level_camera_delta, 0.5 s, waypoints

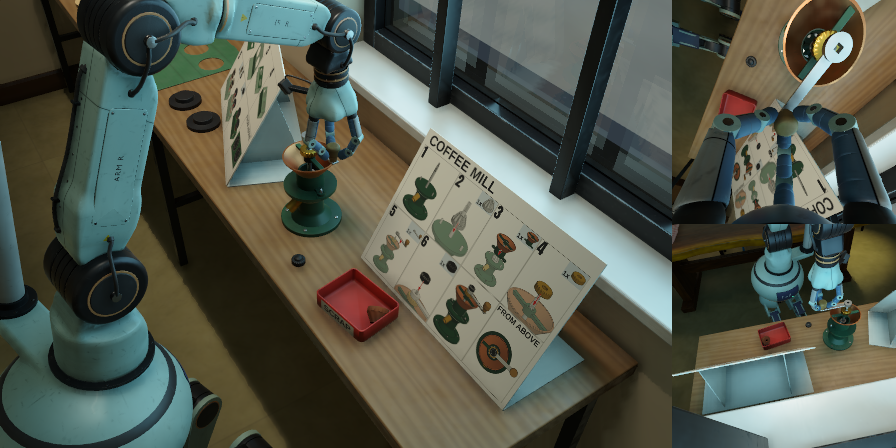R -11 751 1029, 0 100 2, 80 -1 60, 21, tips 0 -17 146, 17 10 146, -17 10 146. Camera 988, 0 67 74, 100 1 0

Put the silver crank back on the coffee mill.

R501516499500500500486t500515492i481488489m519489489
